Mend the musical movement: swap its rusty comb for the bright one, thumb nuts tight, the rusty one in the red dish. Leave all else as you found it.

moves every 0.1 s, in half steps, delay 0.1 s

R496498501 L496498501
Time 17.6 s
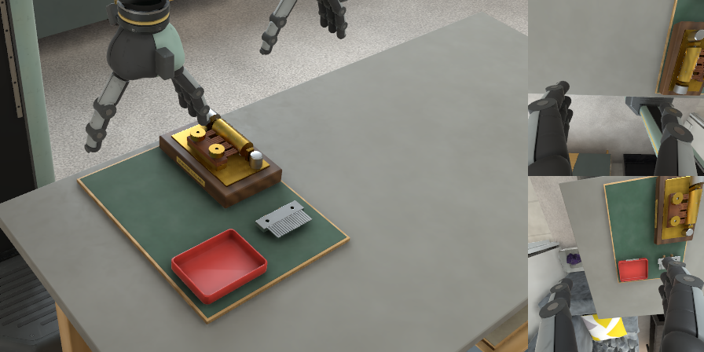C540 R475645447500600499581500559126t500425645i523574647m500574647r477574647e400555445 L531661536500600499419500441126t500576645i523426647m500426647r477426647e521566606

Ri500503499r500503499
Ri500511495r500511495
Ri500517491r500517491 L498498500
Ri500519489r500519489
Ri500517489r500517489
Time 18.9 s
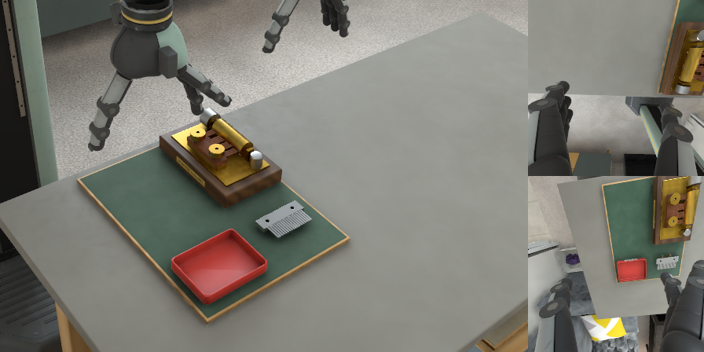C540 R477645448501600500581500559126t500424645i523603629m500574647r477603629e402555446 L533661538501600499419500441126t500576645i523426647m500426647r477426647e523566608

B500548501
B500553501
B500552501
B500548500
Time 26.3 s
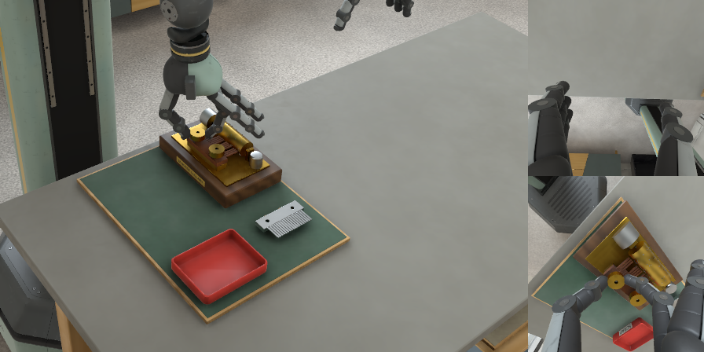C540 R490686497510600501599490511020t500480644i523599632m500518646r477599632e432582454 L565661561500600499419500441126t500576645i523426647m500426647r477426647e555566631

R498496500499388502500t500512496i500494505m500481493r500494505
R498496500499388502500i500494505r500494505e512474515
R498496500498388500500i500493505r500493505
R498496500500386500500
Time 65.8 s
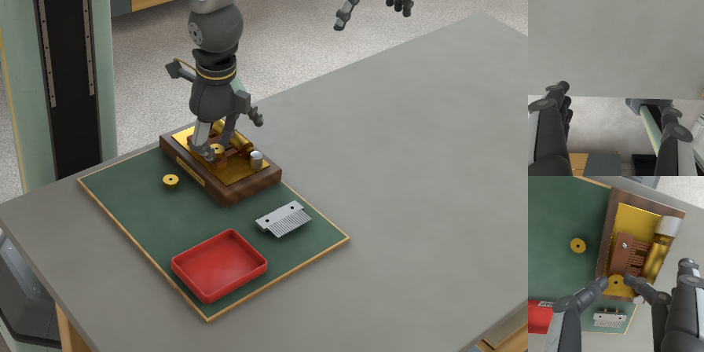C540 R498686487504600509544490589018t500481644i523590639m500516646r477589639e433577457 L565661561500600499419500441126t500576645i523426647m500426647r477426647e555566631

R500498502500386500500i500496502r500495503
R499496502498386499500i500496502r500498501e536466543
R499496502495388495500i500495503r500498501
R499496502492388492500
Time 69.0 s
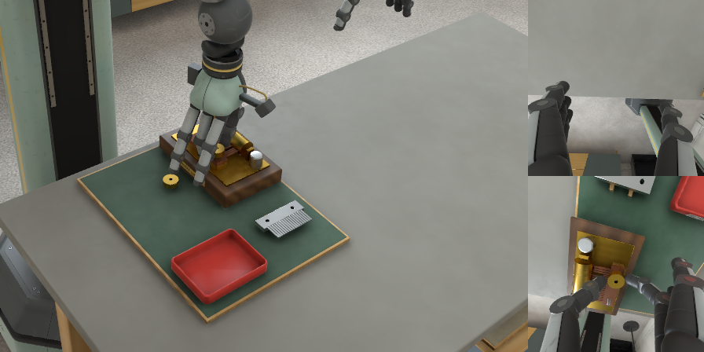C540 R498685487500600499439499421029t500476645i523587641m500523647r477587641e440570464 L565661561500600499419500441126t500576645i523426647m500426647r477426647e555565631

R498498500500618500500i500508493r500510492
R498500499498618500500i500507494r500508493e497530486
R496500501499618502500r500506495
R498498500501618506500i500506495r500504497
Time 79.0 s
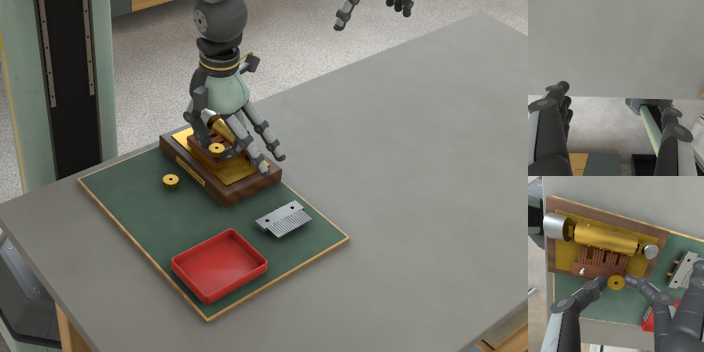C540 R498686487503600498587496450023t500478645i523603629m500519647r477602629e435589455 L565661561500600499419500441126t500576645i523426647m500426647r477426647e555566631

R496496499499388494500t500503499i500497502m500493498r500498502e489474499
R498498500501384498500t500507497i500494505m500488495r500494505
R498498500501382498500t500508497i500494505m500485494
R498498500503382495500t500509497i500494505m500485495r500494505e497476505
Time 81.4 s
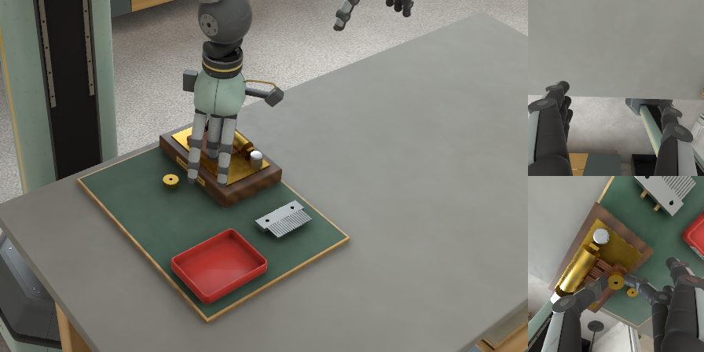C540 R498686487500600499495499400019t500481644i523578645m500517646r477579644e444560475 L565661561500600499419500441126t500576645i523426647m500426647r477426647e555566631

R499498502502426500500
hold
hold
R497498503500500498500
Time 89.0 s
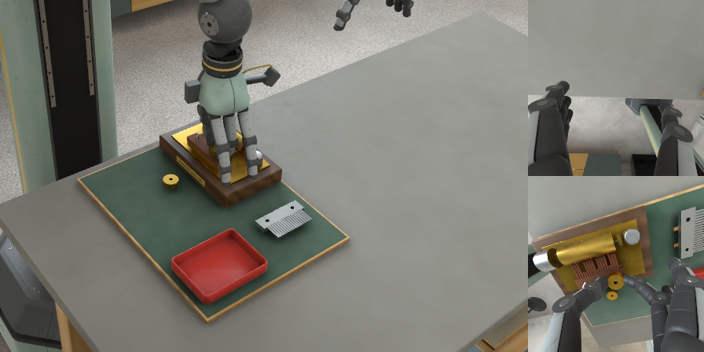C540 R498685487500600499548499412018t500481644i523578645m500516647r477577645e445557478 L565661561500600499419500441126t500576645i523426647m500426647r477426647e555566631

hold
hold
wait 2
R498498500500500500500
hold
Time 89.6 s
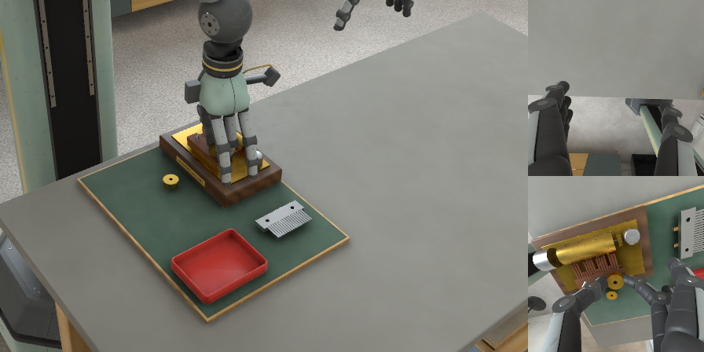C540 R498685487500600499548499412018t500480644i523578645m500516646r477577645e445558478 L565661561500600499419500441126t500576645i523426647m500426647r477426647e555566631

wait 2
R499498502502506500500t500506498m500491497
R499498504501514498500t500501500m500498500
R499498504500518498500t500499500m500501500e496514483
R499498504500528500500e494522475
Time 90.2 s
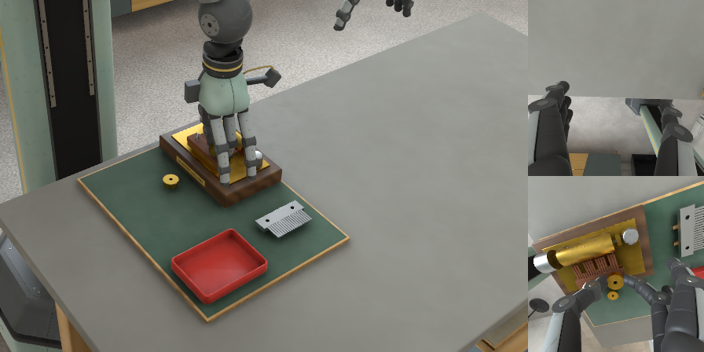C540 R498685487501600499543499410019t500480645i523578645m500517647r477577645e445558477 L565661561500600499419500441126t500576645i523426647m500426647r477426647e555566631

R499500502500562500500t500499500
R496500501500596500500t500498500m500500499
R496500501498612500500t500496500i500502499m500503499r500502499
R494500501498616500500t500495500i500511494m500505499r500511495
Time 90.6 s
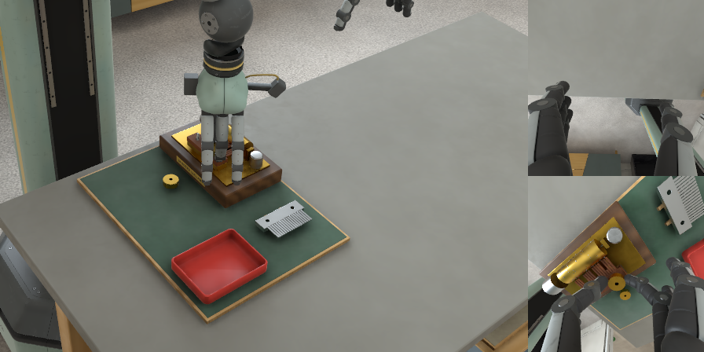C540 R499685487501600499500499400023t500479645i523578645m500520647r477577645e443563471 L565662561500600499419500441126t500576645i523426647m500426647r477426647e555566631

R496498501498618500500t500497500i500517491m500505499r500514492
R496498501499616502500i500516490m500503500r500517490
R498500500499614502500i500513491r500515490
R498500499499616502500r500512492e500532485
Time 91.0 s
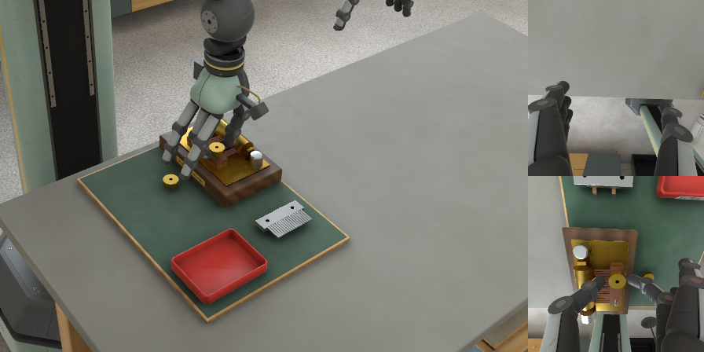C540 R498685487499600499423498436032t500475645i523594637m500524646r477590638e441570466 L565661561500600499419500441126t500576645i523426647m500426647r477426647e555566631

R498498499499616502500i500504497m500499500
R498498500499614502500r500503497
R498498500501614504500i500504497
R498500500501616506500i500504496r500503497e494534483
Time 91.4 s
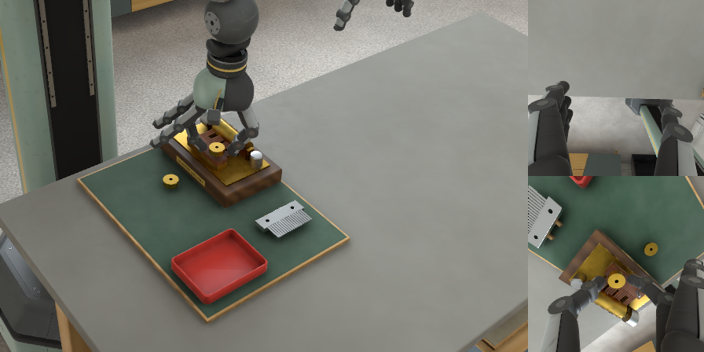C540 R498685487496600500402496517032t500475645i523597634m500524646r477600631e440577462 L565661561500600499419500441126t500576645i523426647m500426647r477426647e555566631

R498500499503616505500i500504496e493524487
R498500500503616503500
R496498499502616501500i500502498
R496500501502616500500
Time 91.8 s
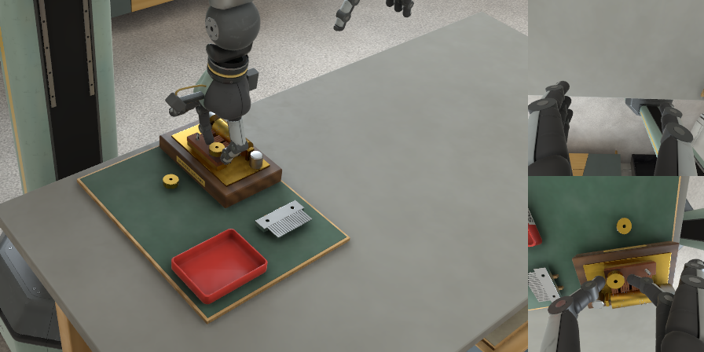C540 R499685487496600507450493586031t500475645i523598633m500524646r477600632e437584457 L565661561500600499419500441126t500576645i523426647m500426647r477426647e555566631

R496500501500616500500e481530482
R496498501499616502500i500505495
R496498501498614500500
R497500503500614500500e492520494
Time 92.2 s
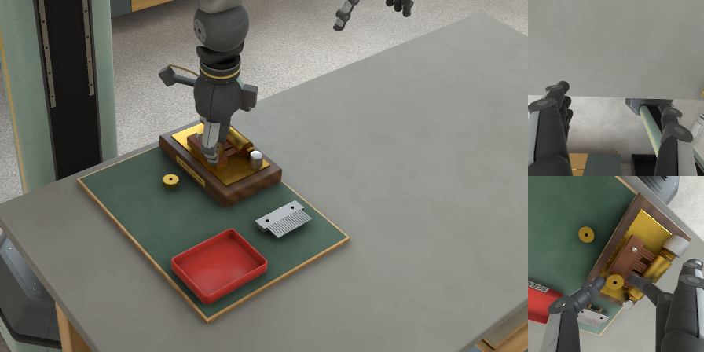C540 R498685487503600507534492594031t500475645i523597634m500524646r477600632e432591453 L565661561500600499419500441126t500576645i523426647m500426647r477426647e555566631

R496498501500614500500
R496496501500612500500e503492503
R496500501500612500500e508486506
R499498502500608500500e516480513
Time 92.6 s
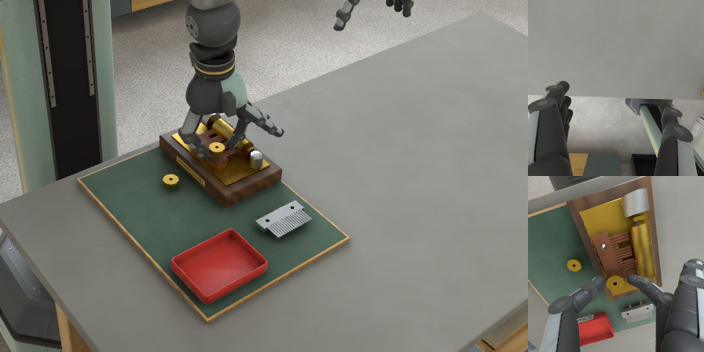C540 R498686487508600503593492536031t500475645i523598634m500524646r477600632e431593452 L565661561500600499419500441126t500576645i523426647m500426647r477426647e555566631

R499498502500574500500
R496498501500530500500
hold
hold
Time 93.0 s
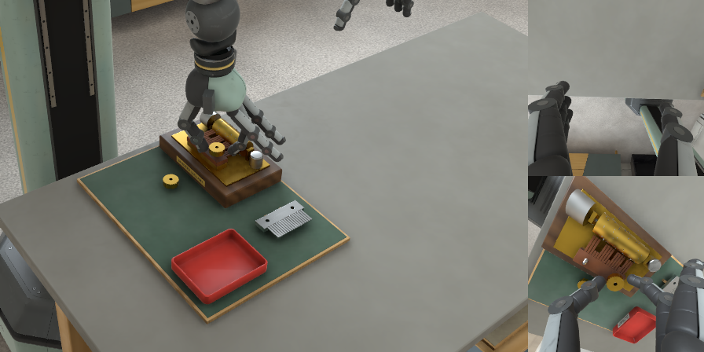C540 R498685487508600498598492483031t500475645i523598634m500524646r477600632e432591453 L565661561500600499419500441126t500576645i523426647m500426647r477426647e555566631

R498498499500494500500t500501500r500503498
R498498500500488500500t500504500m500496500
R498498500500482500500t500505500e503490503
R496498501500472500500m500496500
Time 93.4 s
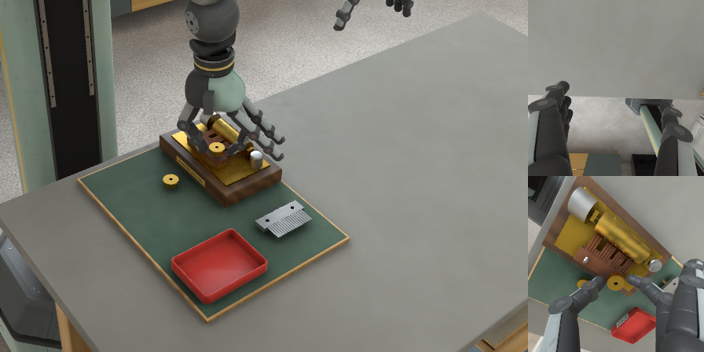C540 R498685487508600499599492487030t500476645i523598634m500523646r477601630e432591453 L565661561500600499419500441126t500576645i523426647m500426647r477426647e555566631

R496498499500438500500t500505500m500496500
R498500499500404500500t500499500m500496500
R500498498500388498500t500501500m500498500e501476506
R500498500501384498500t500505498i500503497m500494498r500497503
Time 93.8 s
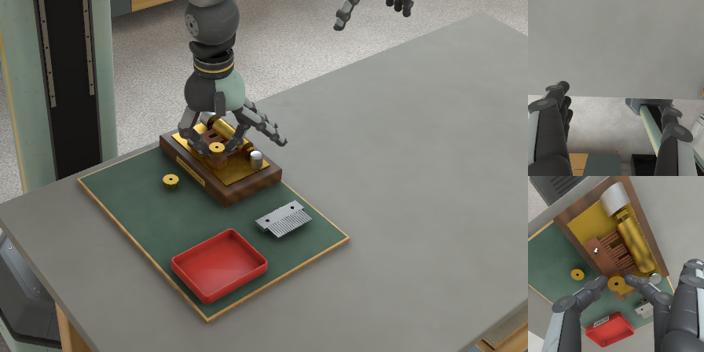C540 R498686487507600502595493531022t500479645i523598634m500519646r477602629e432588453 L565661561500600499419500441126t500576645i523426647m500426647r477426647e555566631

R500498500502382500500t500509497i500499500m500489496r500494505e512472514
R500498500500382500500t500510496i500496503m500488495
R500498502500384498500t500511497i500496503m500488496r500494505
R500498502500384498500i500497502r500494505e523468527
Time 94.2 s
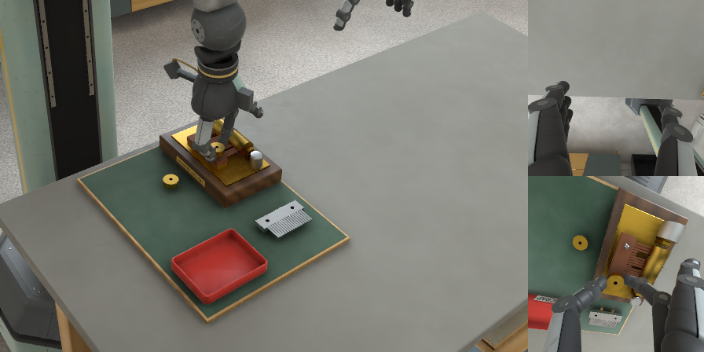C540 R498686487503600507536492593019t500480645i523594637m500517646r477598633e434581456 L565661561500600499419500441126t500576645i523426647m500426647r477426647e555566631

R500496502500384500500i500498501m500488496r500493505
R500496502500382500500r500493505
R501496504502384500500i500501499e531464540
R499496504502386500500m500487495r500495503
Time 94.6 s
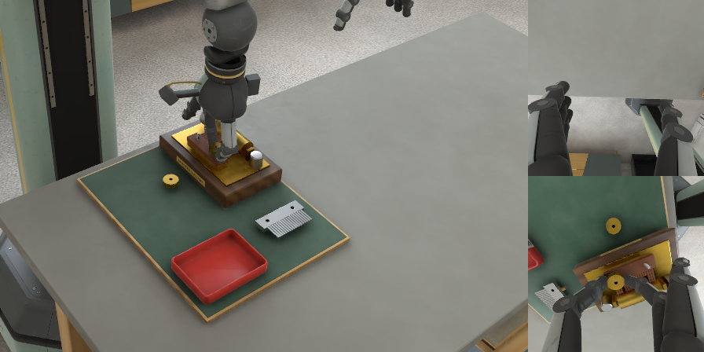C540 R498686487496600506452493587019t500481645i523586642m500517646r477591639e439575462 L565661561500600499419500441126t500576645i523426647m500426647r477426647e555566631

R499496504500384498500
R499496504500382498500
R499496504500384500500t500509497r500497502e521480532
R499496504500384500500e513492517
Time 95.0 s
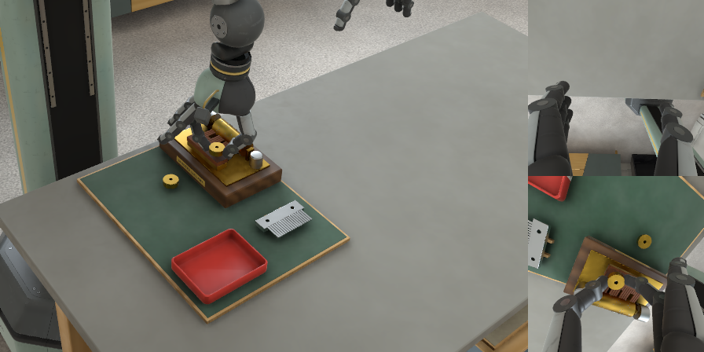C540 R498686487493600501402493520019t500481645i523584643m500517646r477586642e445567470 L565661561500600499419500441126t500576645i523426647m500426647r477426647e555566631

R499498504502382500500e507496511
R499496504502382500500e504496507
R497496505500382498500r500501499e499494504
R497496505500386498500e497492503
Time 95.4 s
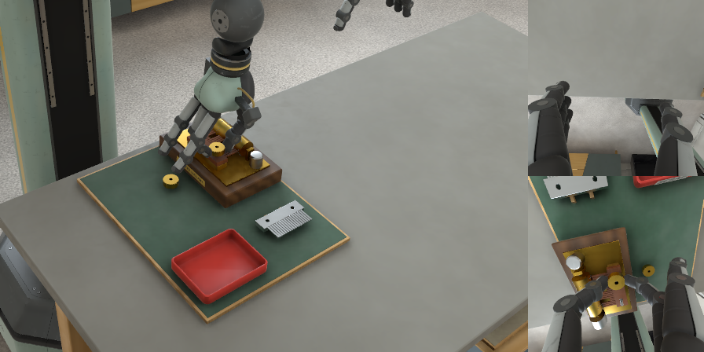C540 R498685487494600495422492438019t500481645i523584643m500518646r477584643e446565473 L565661561500600499419500441126t500576645i523426647m500426647r477426647e555566631

R497494505502384500500e494490501
R497494503502384500500r500498501e491490496
R497494503500384498500
R496496501500392498500
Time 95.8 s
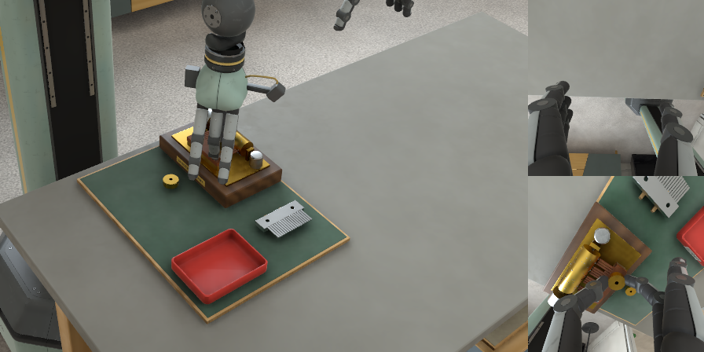C540 R498685487500600492497492400019t500482645i523584643m500518646r477585642e445563473 L565661561500600499419500441126t500576645i523426647m500426647r477426647e555566631

R498496500500432500500
hold
hold
hold
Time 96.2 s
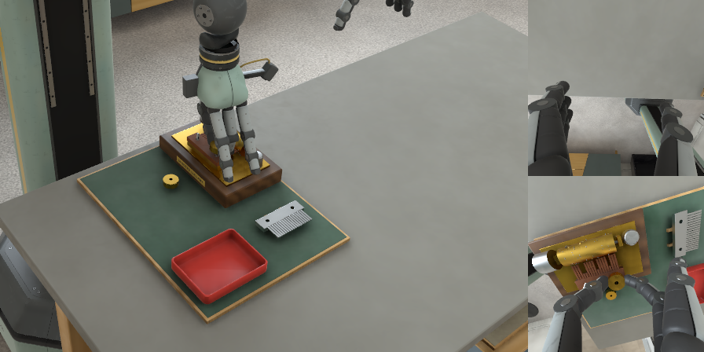C540 R498685487504600493547492412018t500482645i523584643m500518646r477583643e444559475 L565661561500600499419500441126t500576645i523426647m500426647r477426647e555566631

R496488501
R496478499500502500500
R492476494500512500500
R486480485502528500500
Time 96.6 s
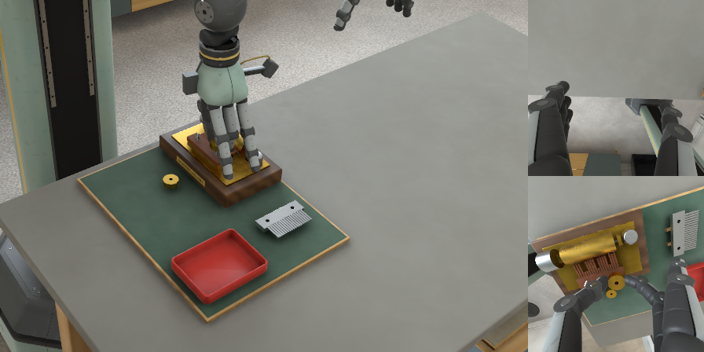C540 R498682487504600493547492412018t500482645i523584643m500518646r477583643e443558475 L565661561500600499419500441126t500576645i523426647m500426647r477426647e555566631

R479486472502552500500
R470494462502574501500
R460498450504588501500
R454500442504598499500e446534435
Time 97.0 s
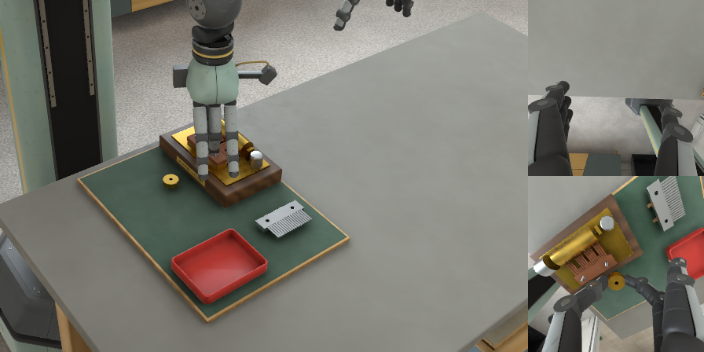C540 R494680482501600493512493401018t500482645i523584643m500518646r477583643e438558470 L565661561500600499419500441126t500576645i523426647m500426647r477426647e555566631

R453504444504600499500e444544434
R458512449504600499500
R470532462502600500500
R482552480501596498500
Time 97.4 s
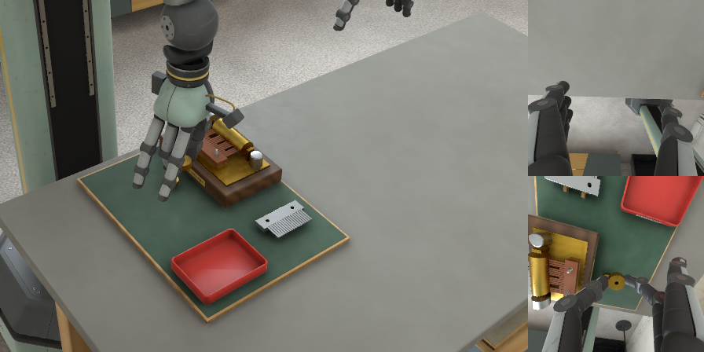C540 R485681470499600497441497419018t500482645i523584643m500518646r477583643e425566457 L565661561500600499419500441126t500576645i523426647m500426647r477426647e555566631

R490558492501584498500
R495552497501570498500
R496540501500550498500
R496530501500530498500
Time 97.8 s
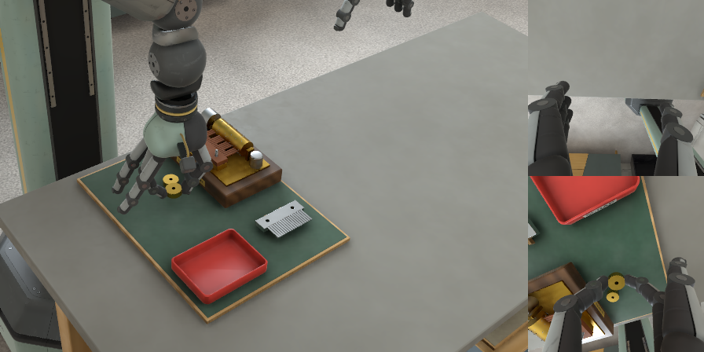C540 R483693467500600500404500471018t500482645i523584643m500518646r477583643e423579450 L565661561500600499419500441126t500576645i523426647m500426647r477426647e555566631

R498522500
R498520500
R498510500
hold
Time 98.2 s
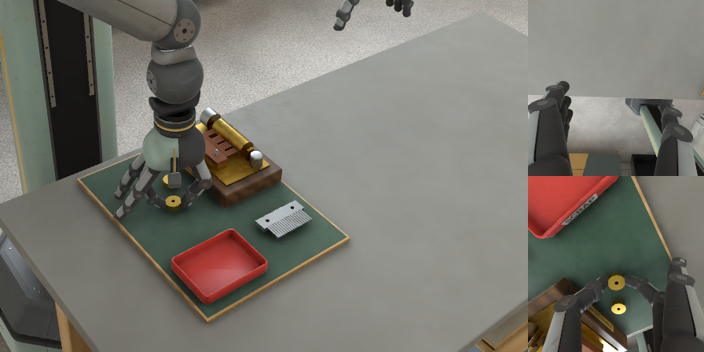C540 R483699467500600500401500484018t500482645i523584643m500518646r477583643e424584449 L565661561500600499419500441126t500576645i523426647m500426647r477426647e555566631

hold
Rt500504499i500502499m500493498
Rt500501500i500501500m500499500
R498498500500502500500t500499500m500501500
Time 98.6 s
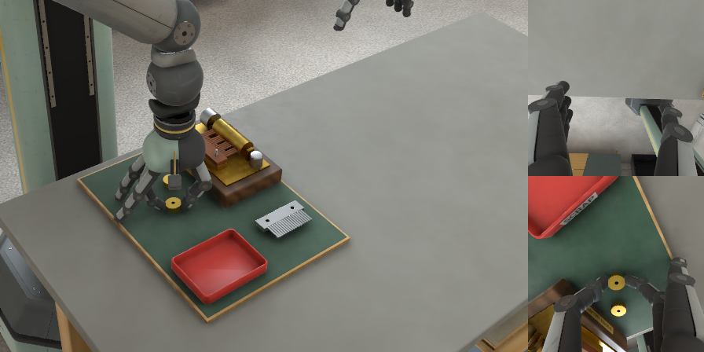C540 R483699467500600500401500483019t500481645i523584643m500518646r477583643e424584449 L565661561500600499419500441126t500576645i523426647m500426647r477426647e555566631

hold
Rt500499500i500499500m500501500
Rt500498500i500501500r500501499
Rt500494500i500504498m500505500r500505497
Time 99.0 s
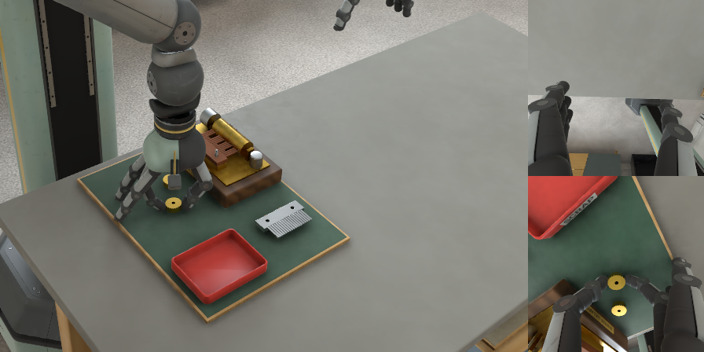C540 R483699467500600500401500484022t500480645i523584643m500520647r477583643e424584449 L565661561500600499419500441126t500576645i523426647m500426647r477426647e555566631

Rt500493500i500511493m500506500r500512492
Ri500510493m500505500r500513491
Ri500506495r500513491
Ri500509493r500510493
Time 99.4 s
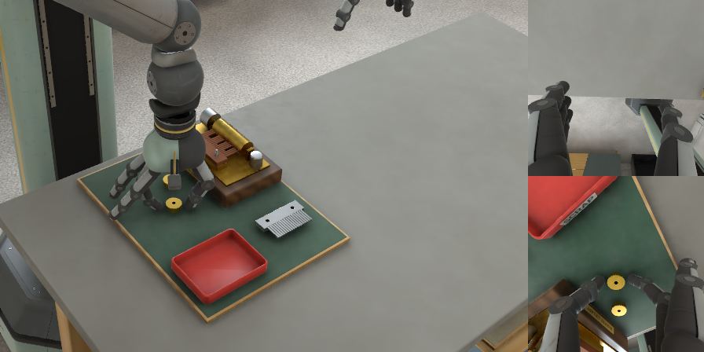C540 R483699467500600500401500484034t500474645i523592638m500525647r477593636e424584449 L565661561500600499419500441126t500576645i523426647m500426647r477426647e555566631

Ri500509493r500507495
hold
Ri500506495
Rr500501499
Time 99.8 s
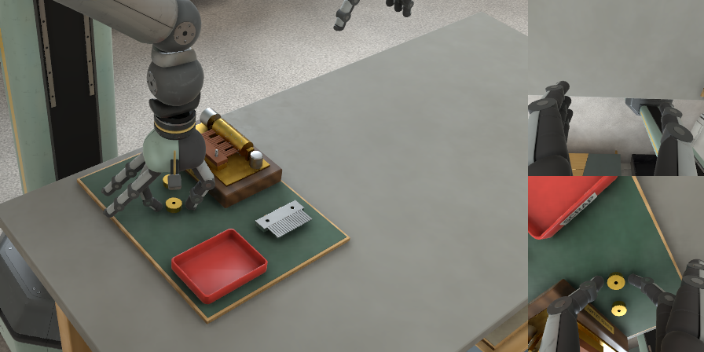C540 R483699467500600500401500484035t500473645i523599632m500526647r477602630e424584449 L565661561500600499419500441126t500576645i523426647m500426647r477426647e555566631

hold
R498490500e503490503
R498474500e499478504
R498452500500508500500t500497500m500503500
